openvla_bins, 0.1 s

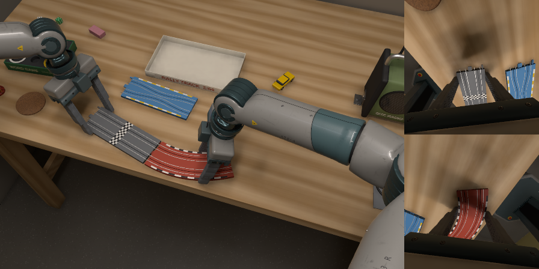R 5 72 937, -24 52 82, -1 84 -54, 75. L -275 -43 1012, 22 63 74, 55 -71 44, 75. Camera 847, -1 -53 -85

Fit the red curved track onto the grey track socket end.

128 128 128 128 128 128 123 128 128 128 128 128 128 124
